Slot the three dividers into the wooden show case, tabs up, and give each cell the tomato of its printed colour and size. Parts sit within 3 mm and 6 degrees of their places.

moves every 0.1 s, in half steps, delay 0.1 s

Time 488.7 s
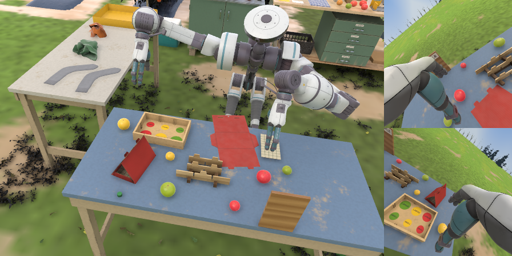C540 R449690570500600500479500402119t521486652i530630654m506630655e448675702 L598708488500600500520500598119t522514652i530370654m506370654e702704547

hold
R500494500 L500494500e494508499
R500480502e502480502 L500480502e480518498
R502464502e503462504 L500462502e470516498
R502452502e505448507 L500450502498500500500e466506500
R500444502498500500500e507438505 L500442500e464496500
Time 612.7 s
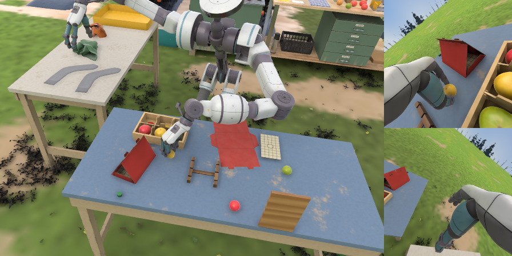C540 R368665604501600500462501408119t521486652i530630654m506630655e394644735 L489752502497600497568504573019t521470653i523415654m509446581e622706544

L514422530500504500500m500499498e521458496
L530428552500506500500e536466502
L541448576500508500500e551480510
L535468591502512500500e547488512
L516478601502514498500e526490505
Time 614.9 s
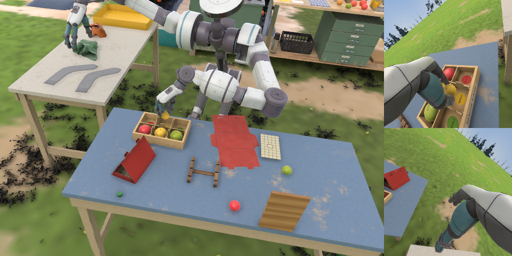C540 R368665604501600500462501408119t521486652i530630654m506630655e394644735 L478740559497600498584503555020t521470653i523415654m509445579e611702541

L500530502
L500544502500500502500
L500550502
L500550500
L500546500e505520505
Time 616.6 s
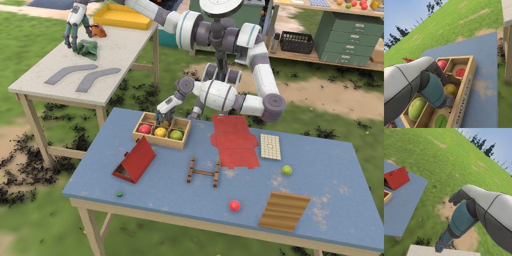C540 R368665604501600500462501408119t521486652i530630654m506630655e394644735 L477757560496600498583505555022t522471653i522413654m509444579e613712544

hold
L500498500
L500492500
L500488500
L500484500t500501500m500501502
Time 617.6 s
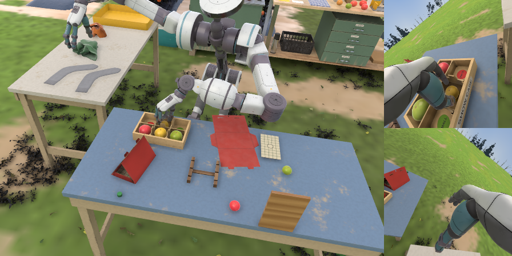C540 R368665604501600500462501408119t521486652i530630654m506630655e394644735 L477754560496600498584505555023t522473653i522412654m509446590e613710543

hold
L500476500m499499501
L502452498e499470494
L507428489m500500501e503454492
L515422476e513450494
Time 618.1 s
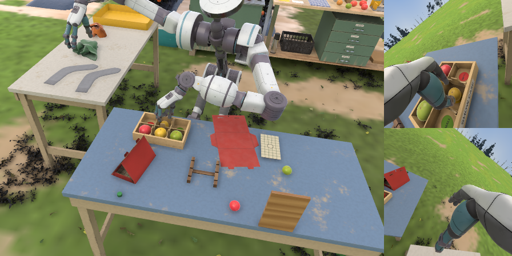C540 R368665604501600500462501408119t521486652i530630654m506630655e394644735 L478747559496600498584505555024t522473653i522411655m508445592e612707543

L532438452e538460499
L549464429500498500500e564474506
L558486416
L559498412502498500500
L559506412
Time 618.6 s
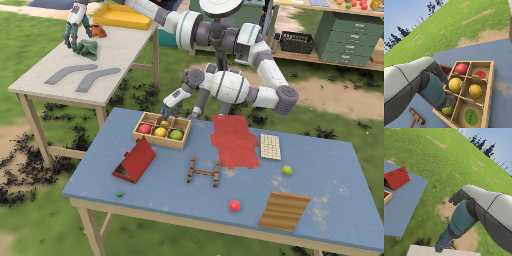C540 R368665604501600500462501408119t521486652i530630654m506630655e394645735 L490735540496600498583505556024t522473653i522411655m509446593e628699544

L559506414500498500500e562494518
L559504412498496500500e556490517
L559504412e550496518
L559506414500498500500e544498517
L559504414500496500500e539494515
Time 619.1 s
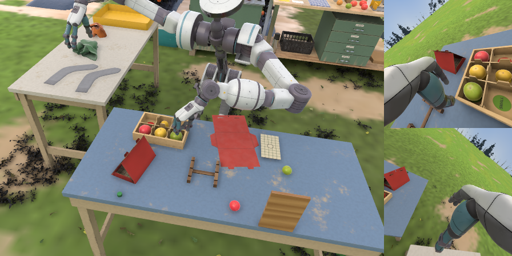C540 R368665604501600500462500408119t521486652i530630654m506630655e394644735 L506737517496600498582505557024t522473653i522411655m509446593e643698548

L559506414e537498515
L559504412500496500500e533498514
L559504414e525496511
L559504414498496500500e523500511
L559506414e517498508
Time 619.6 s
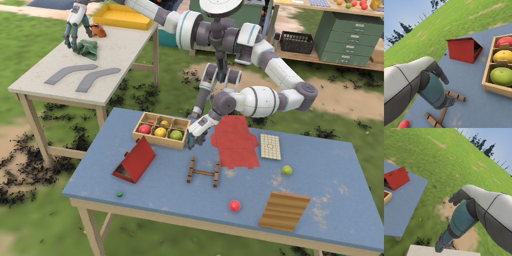C540 R368665604501600500462501408119t521486652i530630654m506630655e394644735 L520738496496600498580504560024t522473653i522411655m509446593e650697551

L559506412500496500500
L559504412
L559504414
L559504414498496500500
L559506414e496496498
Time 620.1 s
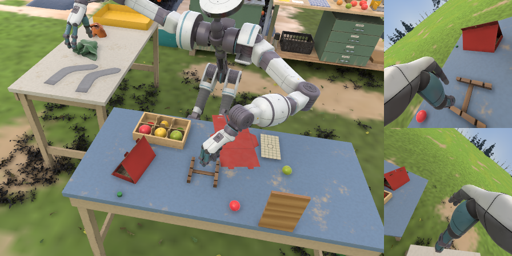C540 R368665604501600500462501408119t521486652i530630654m506630655e394644735 L536739472496600498579504561024t522473653i522411655m509446593e652697552

L557506414
L557508414498498500500
L558516416500496498500
L558522416
L552528420498498500500e471506488
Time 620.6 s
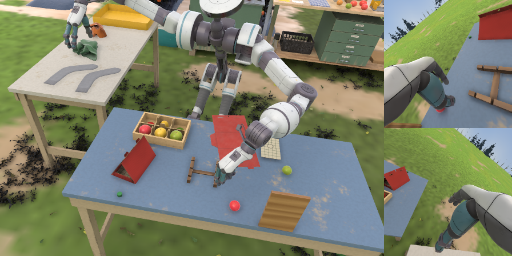C540 R368665604501600500462501408119t521486652i530630654m506630655e394644735 L552742449496600499577504563024t522473653i522411655m509446593e649698551

L547532427e469506488
L537528444
L527520461
L514512482
L505504495
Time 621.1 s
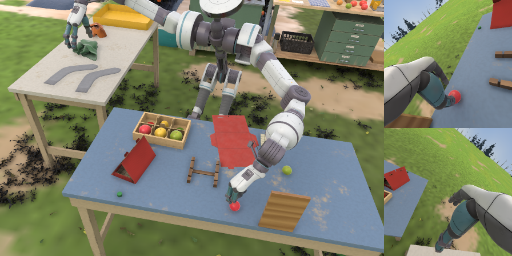C540 R368665604501600500462501408119t521486652i530630654m506630655e394644735 L562749434496600498577504564024t522473653i522411655m509446593e640700548

hold
hold
L500500500
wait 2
L502514500500498500500t499504500i499496500
L502528498t500507500i499493500
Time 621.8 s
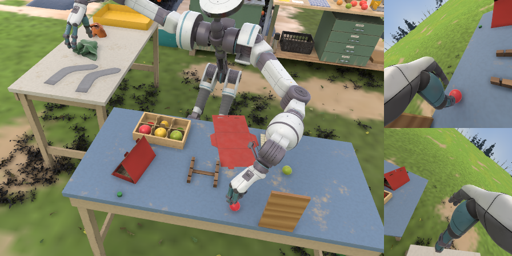C540 R368665604501600500462501408119t521486652i530630654m506630655e394644735 L562749434496600498577504564024t522473653i522411655m509446593e640700548

L502540498t500508500i499492500
L500540498
L500534500
L500526502
L500514502
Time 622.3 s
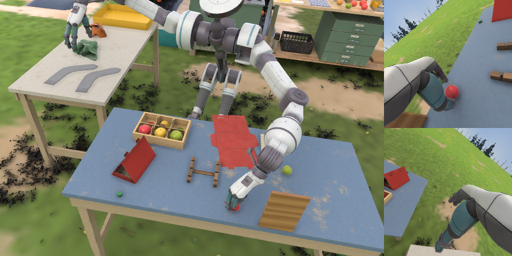C540 R368665604501600500462501408119t521486652i530630654m506630655e394644735 L563759433497600498576504565036t522481653i521403655m509446593e639705548

hold
hold
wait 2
Lt500494500i500503500
Lt500493500i501505500
hold
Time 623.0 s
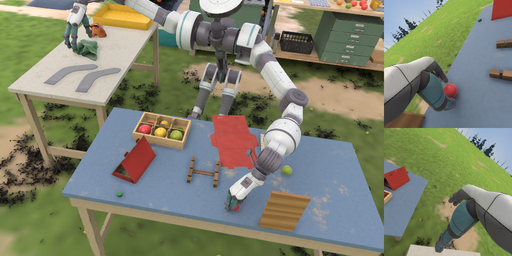C540 R368665604501600500462501408119t521486652i530630654m506630655e394644735 L563760433496600497576504565031t522477653i521405655m509446593e639705548

Lt500495500i501505500
Lt500496500i500504500
Lt500496500i500504500
Lt500496500i500504500
Lt499495500i500504500
Lt500497499i500502499m500500499
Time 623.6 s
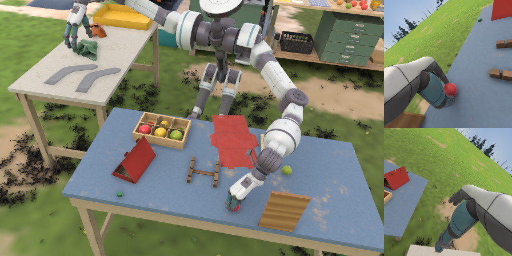C540 R368665604501600500462501408119t521486652i530630654m506630655e394644735 L563760433496600497576504565023t522471654i522411655m509446593e639705548

Lt500494498i500506499m500500497
Lt501492498i501509499m500501496
Lm500500496
Lt501491498i501509498m500500496
Lt501490498i501509498m500500496
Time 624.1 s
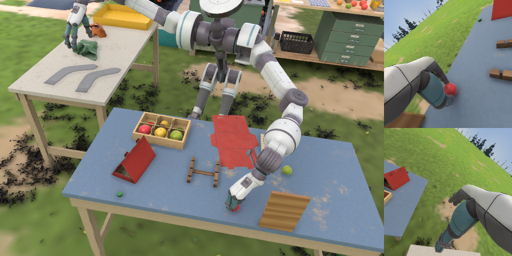C540 R368665604501600500462501408119t521486652i530630654m506630655e394644735 L563760433496600497576504565020t521470653i522413655m509446589e639705548

Lm500500496
Lm500500496
L500492500
L500476500m500500496
L500458500e504474497
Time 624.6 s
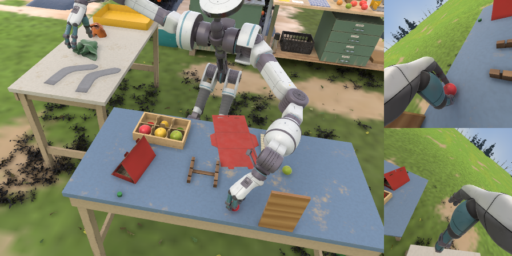C540 R368665604501600500462501408119t521486652i530630654m506630655e394644735 L563759433496600498576504565020t522469653i522413654m509446583e639705548

L498446500
L491436509500502498500m500499498
L479428526500506498500
L462436548500512500500
L446458566500518500500
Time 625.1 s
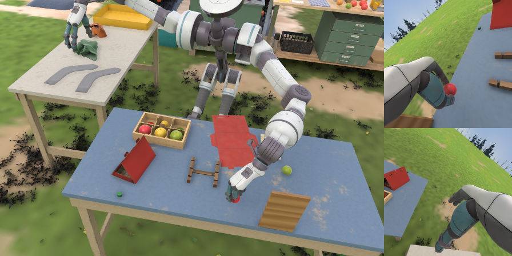C540 R368665604501600500462501408119t521486652i530630654m506630655e394644735 L560745436497600497578504563020t522469653i522413654m509445579e641699548

L436482579502524500500e515496506
L432492582502526500500e510500503
L432494582502528500500e504506502
L430496582502530500500e496506500
L432496582502532502500e492506497
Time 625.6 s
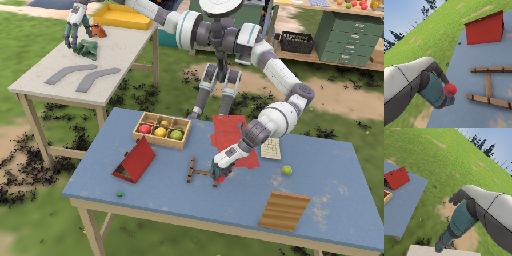C540 R368665604501600500462501408119t521486652i530630654m506630655e394644735 L544738456497600497589504545020t522469653i522413654m509445579e645698549

L432496582502534502500e487506494
L432496582502536500500
L430494582502538500500
L430494582502538500500
L430494582502538500500e463506487
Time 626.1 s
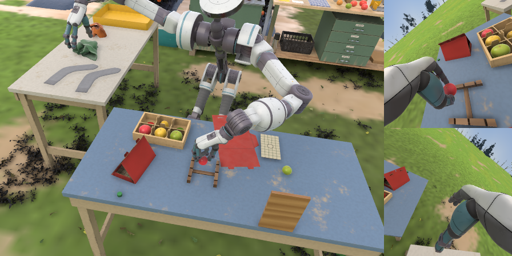C540 R368665604501600500462501408119t521486652i530630654m506630655e394644735 L526737479496600498599504515020t522469653i522413654m509445579e641700548

L430494582502538500500e459502487
L430494582502538500500e453504486
L432494580502538500500e449508486
L432496580502538500500e445508485
L432494580502538500500e441506487
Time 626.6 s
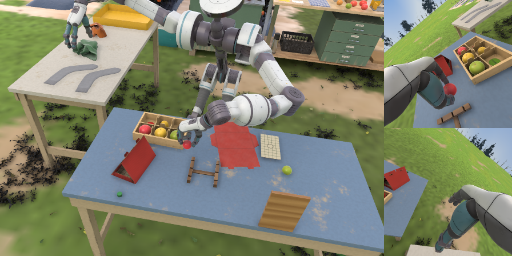C540 R368665604501600501462501408119t521486652i530630654m506630655e394644735 L508735501496600500598504480020t522469653i522413654m509445579e630701545

L432492580502538500500e439506489
L432492580502536500500e433504488
L432496580502536500500e431504490
L430494582502536500500e427502491
L430494582502534500500e422500493
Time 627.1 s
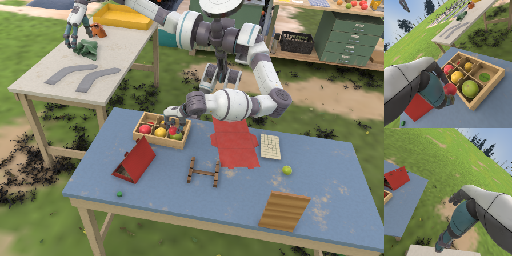C540 R368665604501600501462501408119t521486652i530630654m506630655e394644735 L489733523497600502585504448020t522469653i522413654m509445579e614702542

L432496582500530500500
L432500582500528500500
L434506583502528500500
L432514580502526500500e423504505
L436522577500522500500
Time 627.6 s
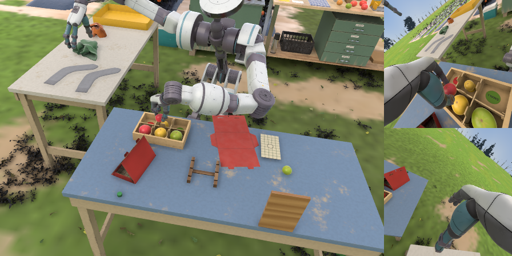C540 R368665604501600501462501408119t521486652i530630654m506630655e394644735 L471733545497600503567504426020t522469653i522413654m509445579e593704541

L441526569500518500500
L455528555502512500500
L467522538502506500500
L481512522500502502500
hold
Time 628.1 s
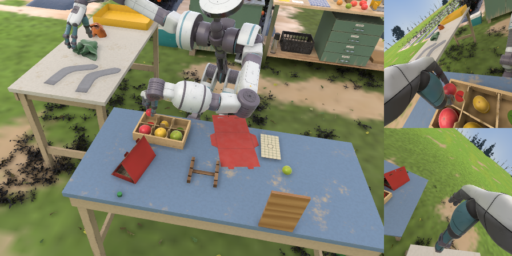C540 R368665604501600501462501408119t521486652i530630654m506630655e394644735 L457740562499600504555504417020t522469653i522413654m509445579e577707544

L500500502
hold
hold
hold
L504516502500502500500
L506530503
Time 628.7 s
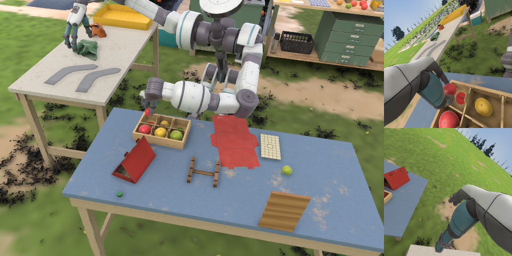C540 R368665604501600500462501408119t521486652i530630654m506630655e394644735 L456740563498600504555504417020t522469653i522413654m509445579e577708544

L506544503500502500500e506516503
L502548502
L500550502
L500546500
L500534498
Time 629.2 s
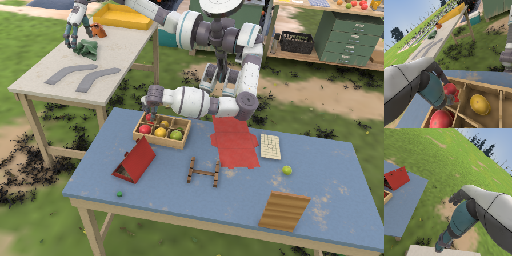C540 R368665604501600500462501408119t521486652i530630654m506630655e394644735 L457752564498600504554504416020t522469653i522413654m509445579e578713545

L502524500
hold
L500504500
hold
hold
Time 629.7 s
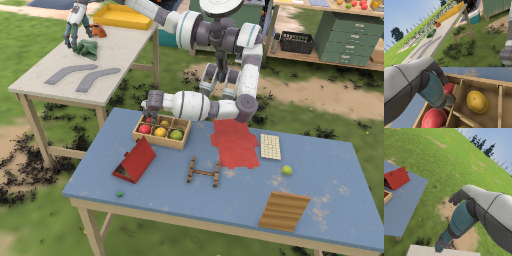C540 R368665604501600500462501408119t521486652i530630654m506630655e394644735 L457757564498600504554504416020t522469653i522413654m509445579e578716546

hold
Lt501496499i501505499
Lt500499500i500501500
Lt500501500i500499500
hold
Lt500501500i500499500
hold
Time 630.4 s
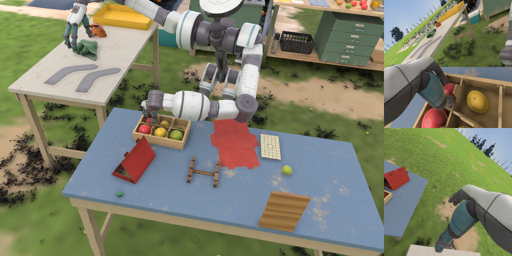C540 R368665604501600500462501408119t521486652i530630654m506630655e394644735 L457757564498600504554504416022t522470653i522412655m509445579e578716546

L500498500
L500492500t500502500m500501504
L500486500m500501508
L500484500t500502500m500502509
L500488500m500500508
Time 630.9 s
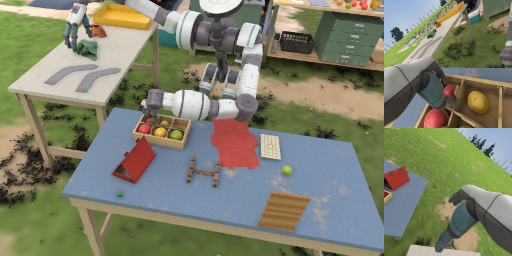C540 R368665604501600500462501408119t521486652i530630654m506630655e394644735 L457755564498600504554504416024t522472653i522411655m509446584e578716546

L500494500i500499500m500499506
hold
Lm500499502
Lm500500501
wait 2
L500478500e501480494
